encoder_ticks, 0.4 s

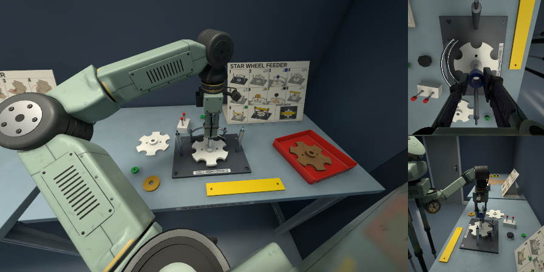R joints -30 114 66 112 58 102 21, 555 -212 147, 0 1 -100, -93 36 0, 30. Torso joints 608. Base. Head -25 43. Camera 231 -36 462, 66 -31 -69, -43 -90 0
1703,3343,2801,3318,2714,3204,2292,30,608,0,0,2048,1761,2542

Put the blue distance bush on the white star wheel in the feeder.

1702,3336,2805,3326,2721,3197,2289,0,609,0,0,2048,1761,2542
